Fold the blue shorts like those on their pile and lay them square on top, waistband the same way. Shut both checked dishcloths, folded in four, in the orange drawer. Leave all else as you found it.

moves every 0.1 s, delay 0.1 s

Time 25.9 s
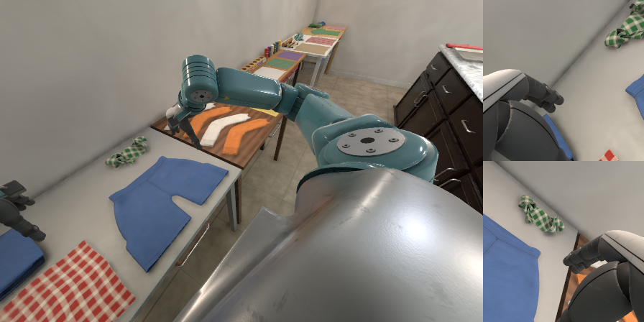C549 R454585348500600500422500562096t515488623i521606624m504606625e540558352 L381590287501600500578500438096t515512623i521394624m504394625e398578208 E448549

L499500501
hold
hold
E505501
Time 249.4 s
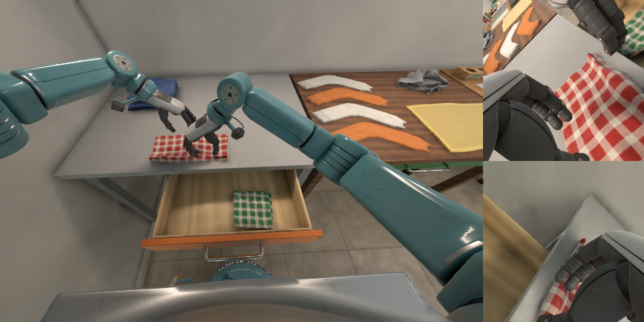C555 R465602332501600500400501495042t515518625i521575626m504575625e546570302 L444602360500600500400500495042t515481625i521425626m504425625e404540296 E497554

R468511508e472482501 L509512508
R474513507e475486499 L508514505
R482514504e483491499 L505514503
R490513502e491494500 L503512501
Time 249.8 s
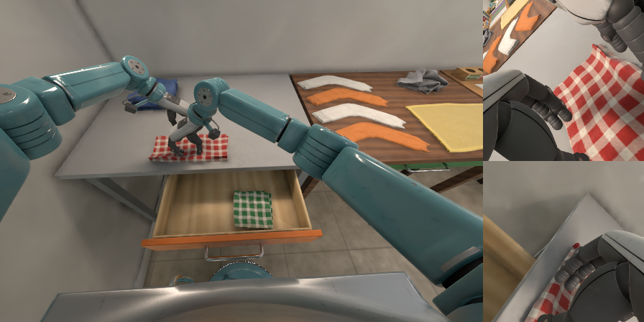C555 R453607335500600499400500495042t515518625i521575626m504575625e537565302 L448607363500600500400500495042t515481625i521425626m504425625e409544298 E497554

R496509501 L501508500
R499503501
hold
L500500500
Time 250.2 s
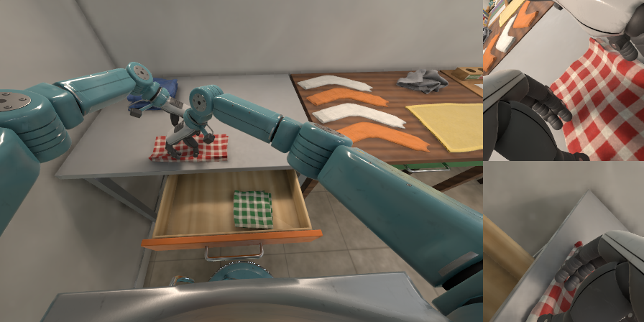C555 R450610335500600500400500495042t515518625i521575626m504575625e534563302 L448610363500600500400500495042t515481625i521425626m504425625e411546298 E497554

R500501500
R500504501 L500504501
R500507501 L500508501
R500509501e500499500 L500510501
R500510500e500497501 L500509501
